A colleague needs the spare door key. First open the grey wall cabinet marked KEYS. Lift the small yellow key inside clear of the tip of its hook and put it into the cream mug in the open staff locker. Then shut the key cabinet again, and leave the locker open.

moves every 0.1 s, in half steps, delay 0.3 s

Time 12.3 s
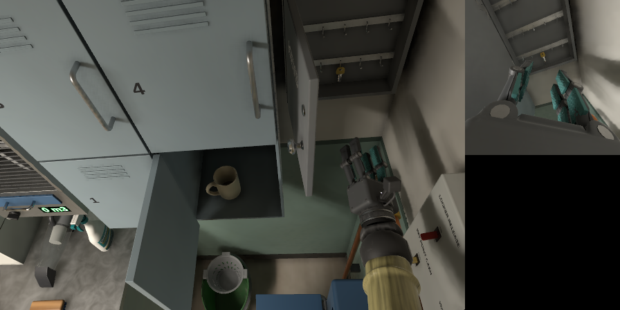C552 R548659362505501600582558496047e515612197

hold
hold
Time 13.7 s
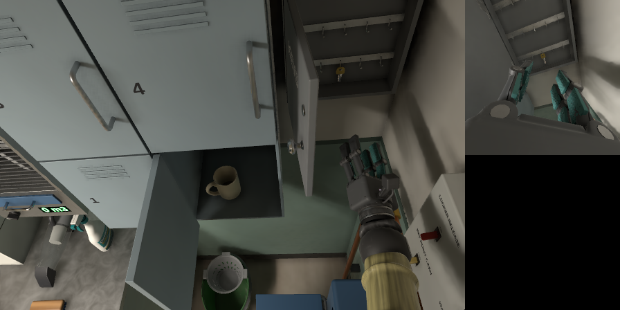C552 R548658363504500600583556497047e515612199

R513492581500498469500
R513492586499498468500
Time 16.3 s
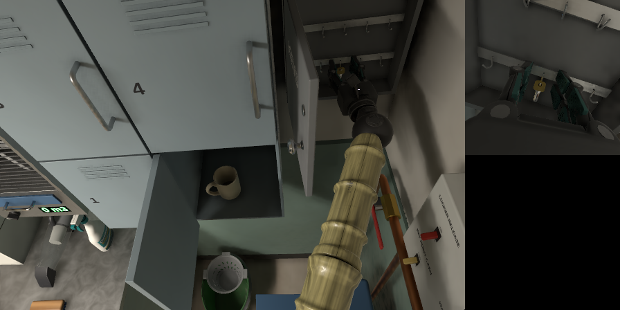C552 R551655431492501600600500508047e505665264

hold
R498500501500500500467
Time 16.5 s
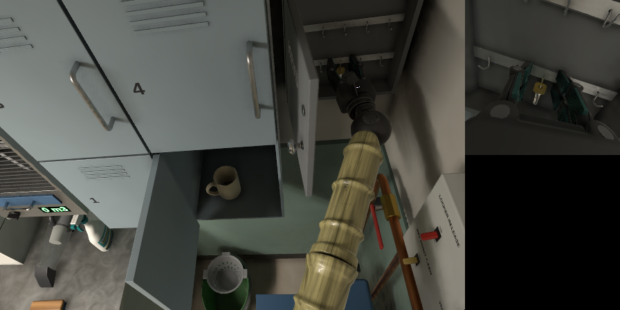C552 R551655432492501600600500508047e504671267

R498500501
hold
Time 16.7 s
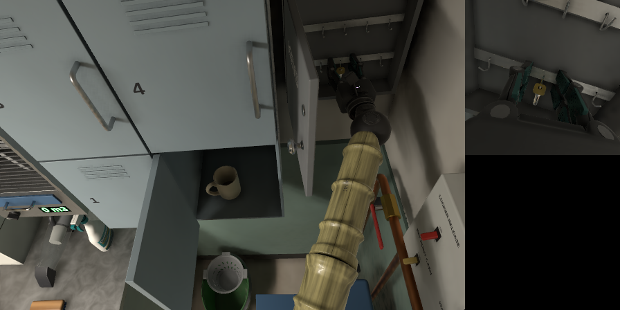C552 R551654432493500600600500507047e504671267

hold
hold
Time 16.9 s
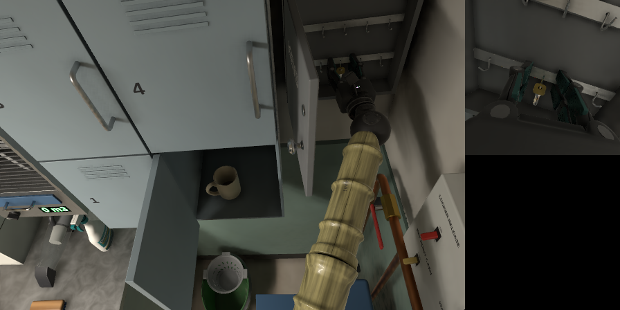C552 R551655432492500600600500508042e504670267

hold
hold
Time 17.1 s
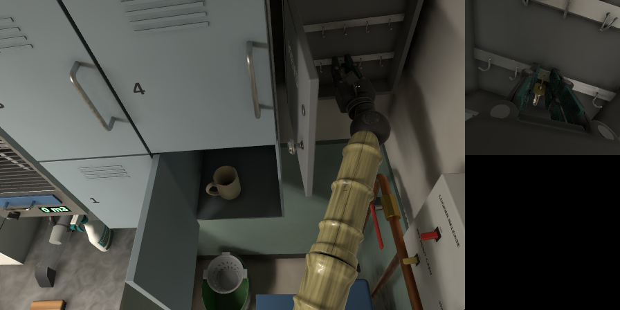C552 R551654432492500600600500508021e504670267

R500498500500500500490
R499498498
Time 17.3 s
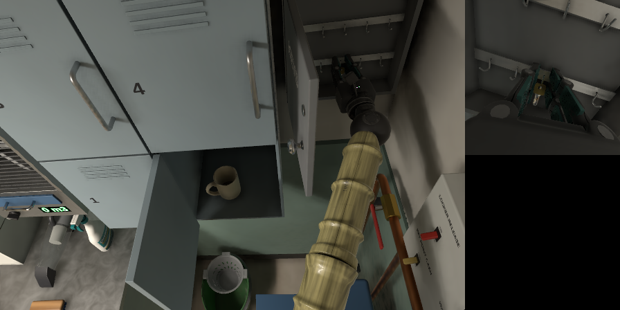C552 R551654432493500600600500507021e504670267

hold
hold
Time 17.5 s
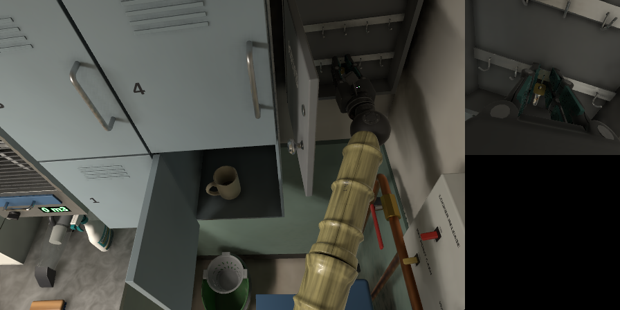C552 R551655432493500600600500507021e504670267

R500496493
R499492484
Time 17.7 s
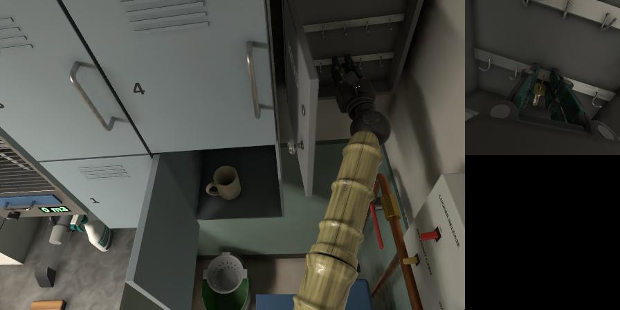C552 R551654432493500600600500507021e504670267

R498486478
R499484475
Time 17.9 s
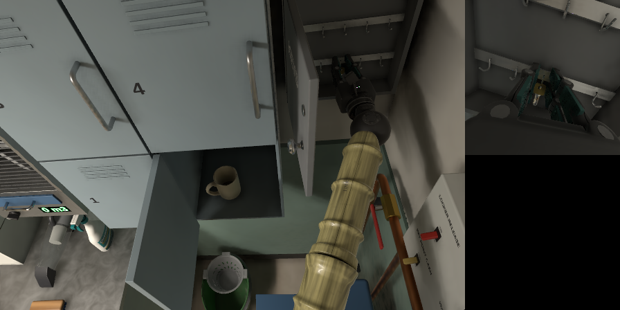C552 R551654432493500600600500507021e504670267

R500484465
R498484452e512420443
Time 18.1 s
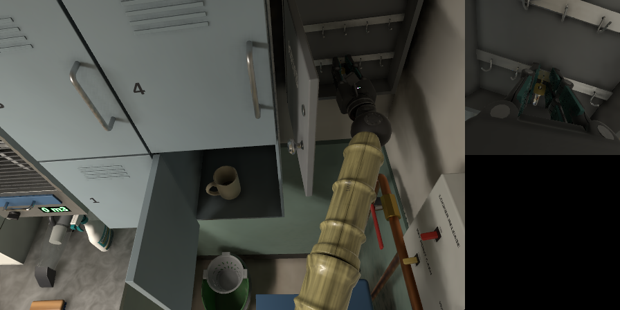C552 R551654430493500600600500507021e504666265

R497486427
R494492407
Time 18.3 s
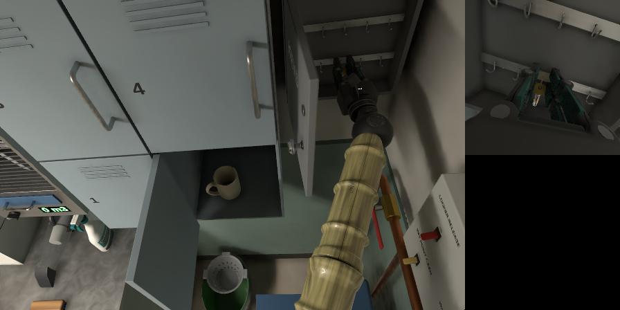C552 R551652427493500600600500507021e504661262

R491508398
R482528398496498498500
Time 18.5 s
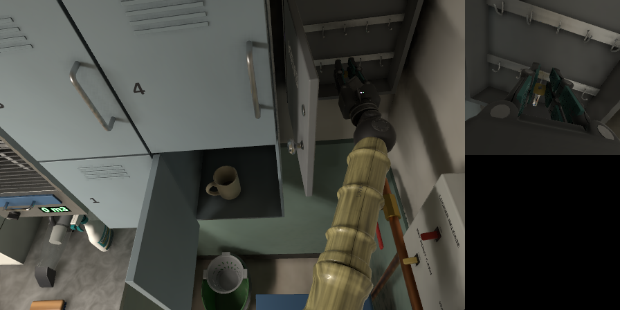C552 R551650422493499600600500507021e506652256

R476550407494500499500
R472564416
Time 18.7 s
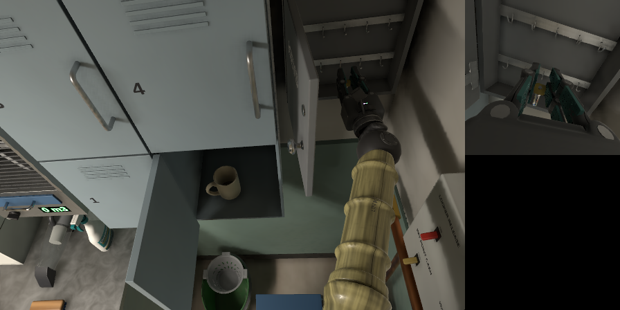C552 R550650411493499600600500507021e508641246

R470570420496500500500
R471572419494500499500
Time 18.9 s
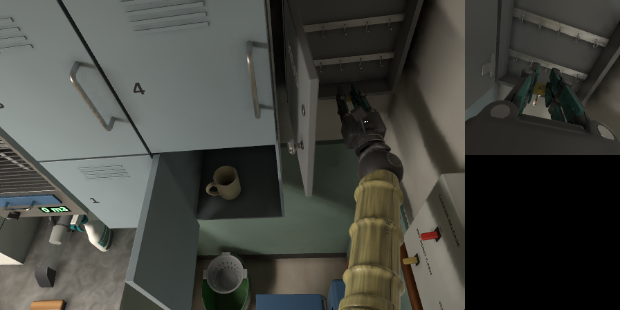C552 R548654400493500600600500507021e511632235

R473572418494500499500
R473572418494500501500e480466463
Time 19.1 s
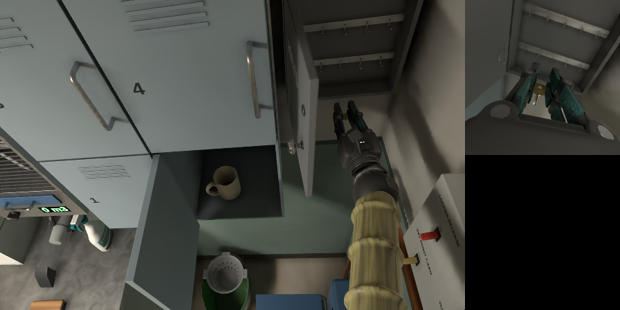C552 R544661391494501600600500506021e511626227

R474570420494500501500
R471570422494500499500
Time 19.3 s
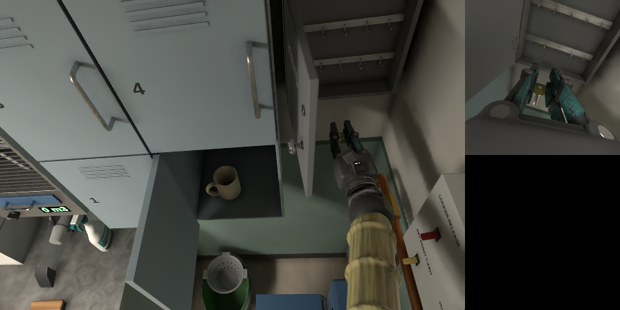C552 R541669382494503600600499506021e510621221

R461570425494500499500
R448564431493498500500
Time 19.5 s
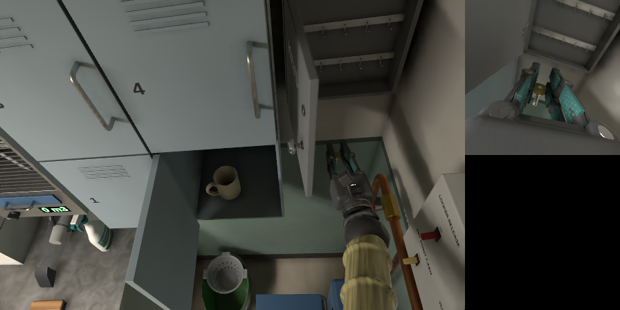C552 R538676373495505600600500505021e507617217

R431556441488496500500
R413546455487494498500
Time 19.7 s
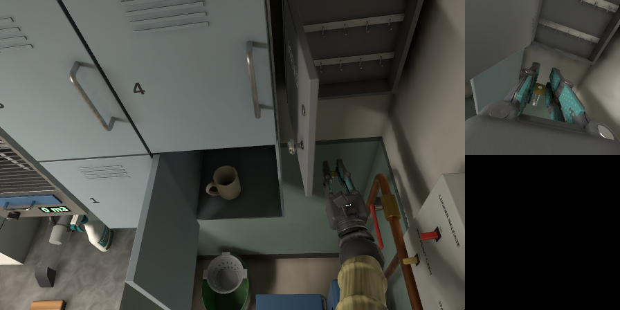C552 R534684364495506600600500505021e505614214

R401534472485492498500
R394524488485490498500e439478500
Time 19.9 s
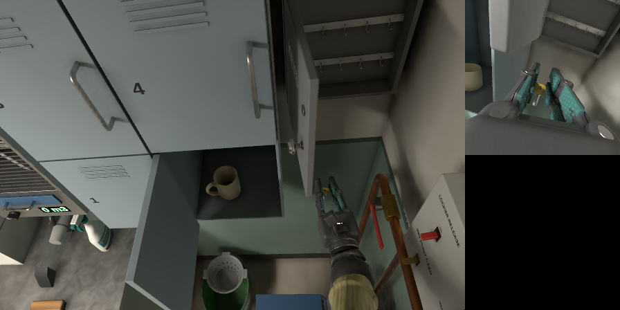C552 R528690357494509599600500506021e502611211

R390514500483488499500e440480502
R389510507483488499500e449484501
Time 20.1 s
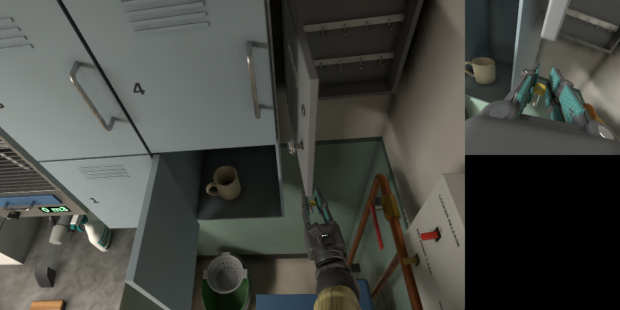C552 R518695352492514599600499508021e497608210

R393506521482488497500
R398506537481486495500
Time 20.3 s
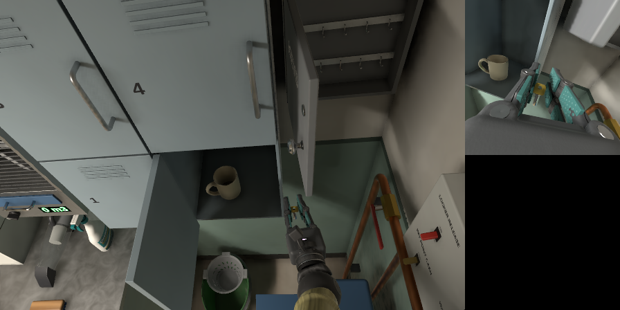C552 R506697351488520597599499512021e491606210

R409506558479484496500
R424506571479484496500
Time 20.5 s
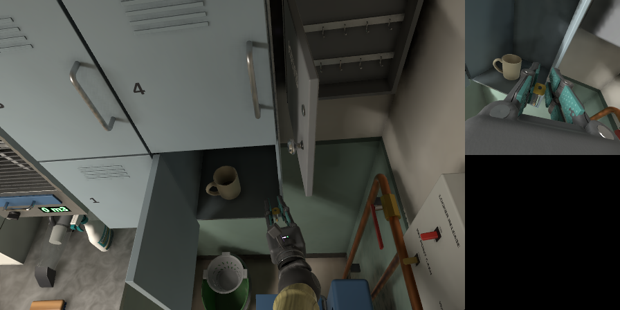C552 R494698353484526595599500516021e484604210

R453502557486488497500
R477498535493492497500
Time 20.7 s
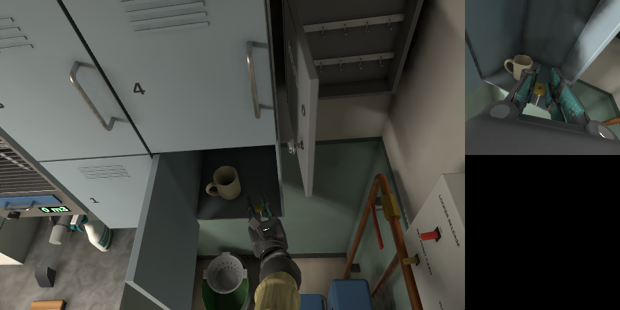C552 R483698357480534592598499521021e482604211

R483496522494494499500
R483498522494496499500e562534513
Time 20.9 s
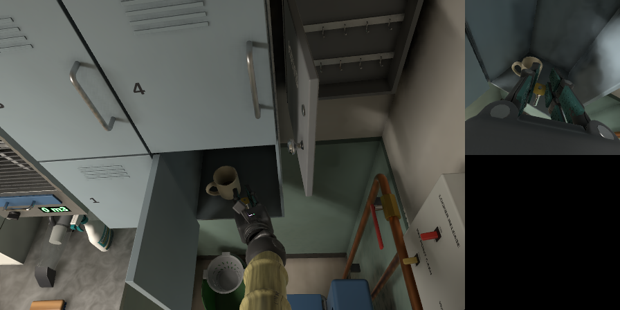C552 R475699365476541588596500527021e487607215

R486502527496496500500
R486502530497496499500e607568517
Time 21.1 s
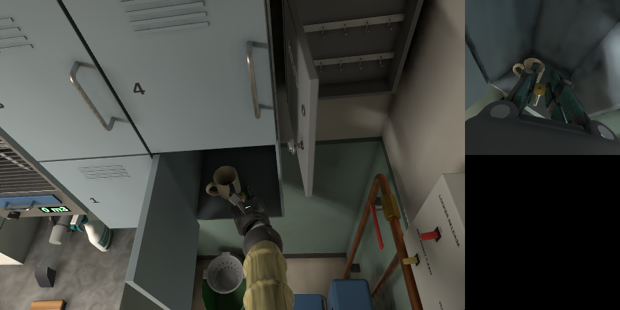C552 R473699368474543586596499529021e493610217

R487500529496496498500e629592519
R485500528494494499500e618604528
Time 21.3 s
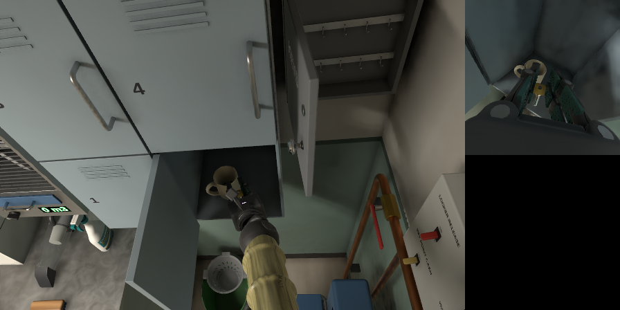C552 R471699371473545585595499531021e500614218

R483498529493494500500e586596534
R487500520496496500500
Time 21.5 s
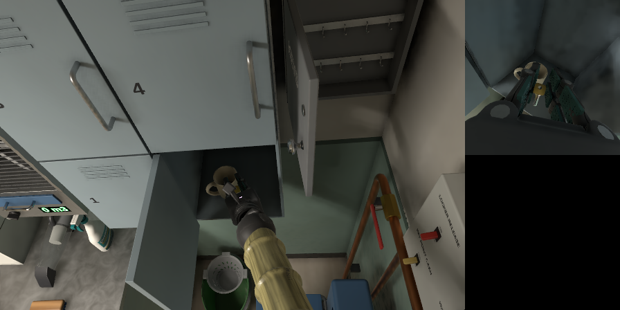C552 R469699374472547584595499532021e511621220

hold
hold
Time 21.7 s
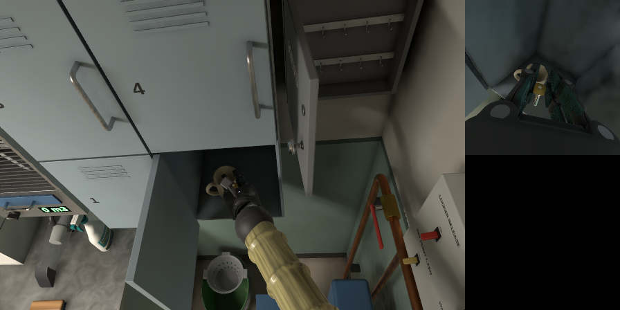C552 R468699377471549582594500534021e524632223

hold
hold
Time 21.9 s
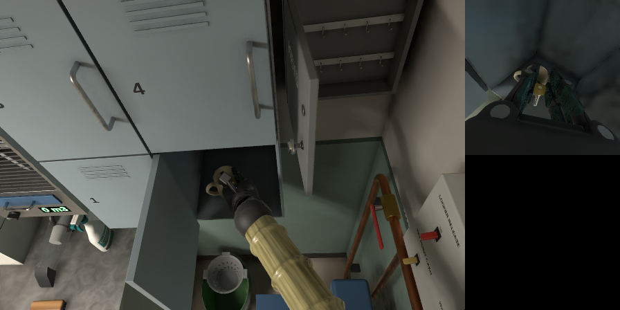C552 R467699379470550581594500535021e529639226

R501502502
R498502504
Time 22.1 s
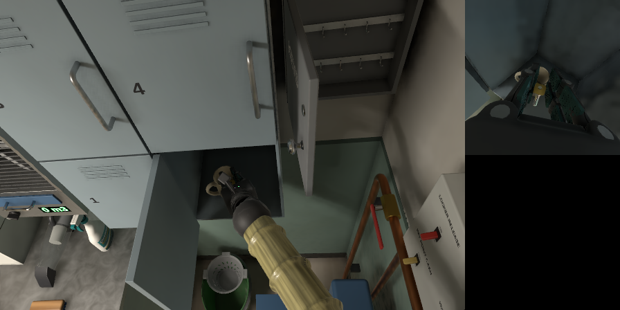C552 R467699379470550581594500535021e529639226

hold
hold
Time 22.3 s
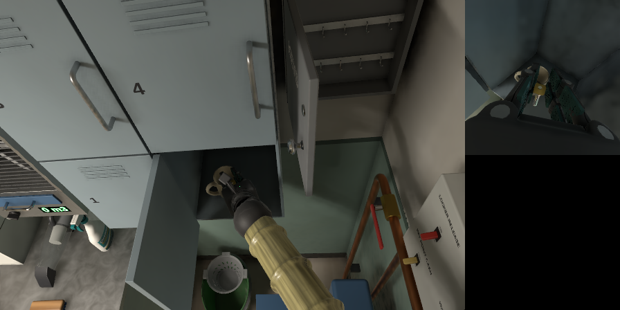C552 R467699379470550581594500535021e529638225

R499502503
R490508525503496501500
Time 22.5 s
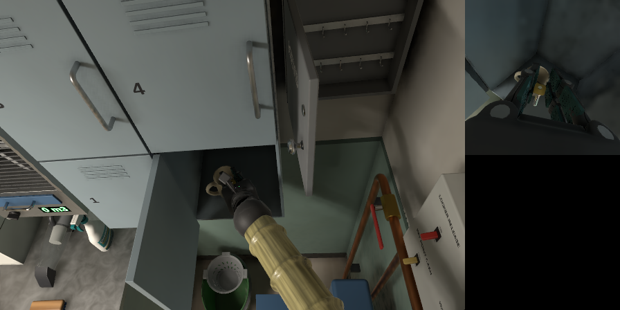C552 R467699379470550581594500535021e529639226

R477512550507492503500
R472520569508492505500
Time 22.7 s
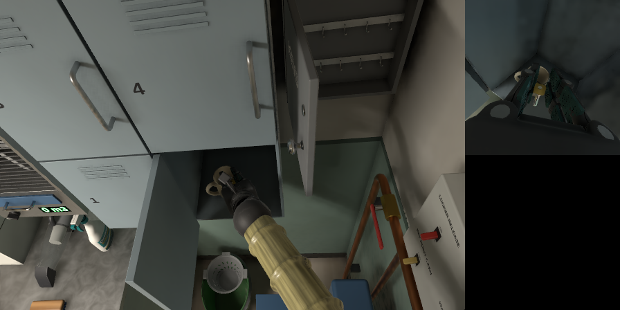C552 R467699379470550581594500535021e529639226

R471522574509492504500
R474528561509492504500e502572557
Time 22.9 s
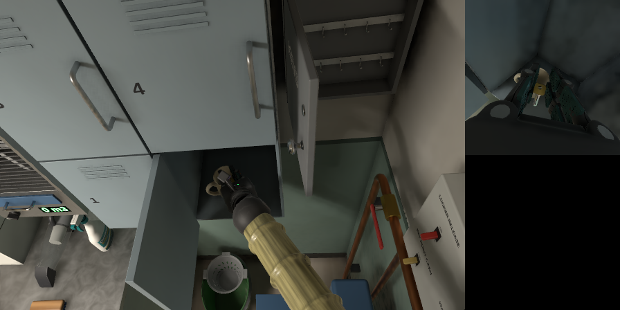C552 R465700382468549581593500537021e530641228

R480534540507496503500e500556542
R489542523506498501500e492530529
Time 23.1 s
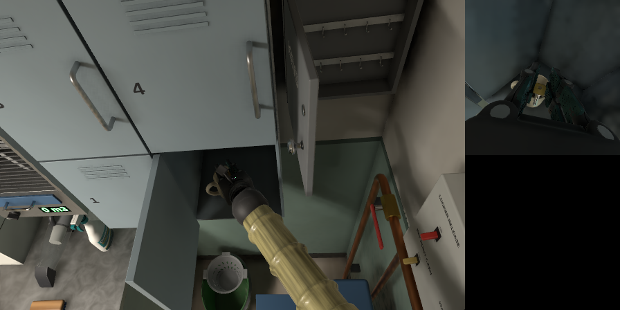C552 R462702390465546581592500540021e531649235

R494546513e485508518
R495542508e487500513
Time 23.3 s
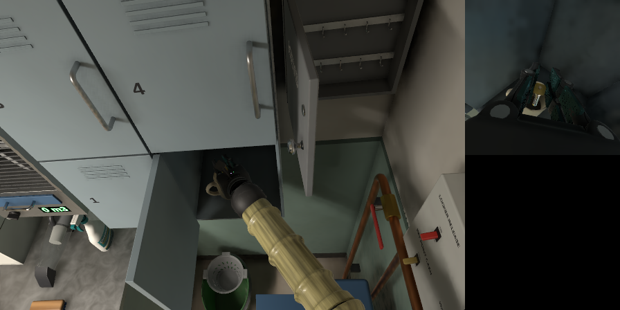C552 R459706396462544581591500542021e531657241

R496536505e486498511
R498522501e491498505
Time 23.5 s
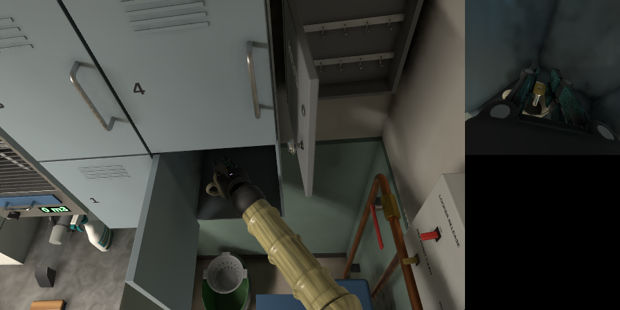C552 R459711399461542582590500543021e530661245

Re498500501
Re500500500
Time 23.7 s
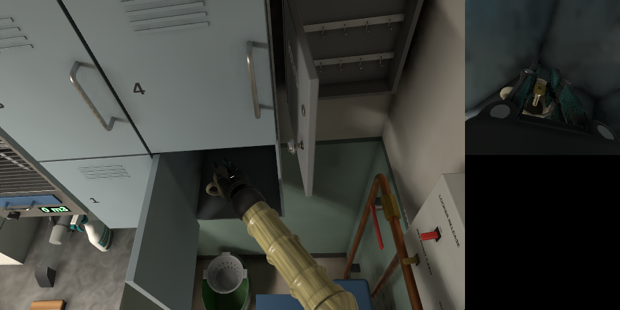C552 R458715399461542582590500543021e529662246

Re500500500
Re500500500
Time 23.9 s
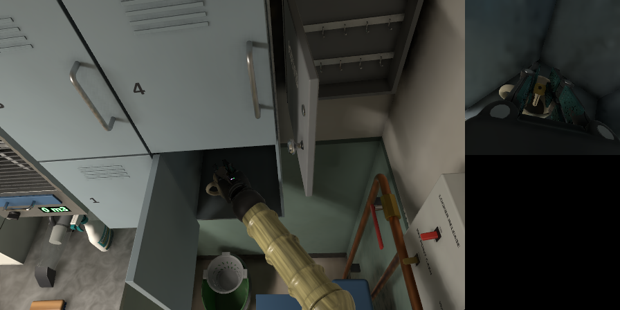C552 R458717400461542582590500543021e528662247

Re500500500
R500500500500500500510
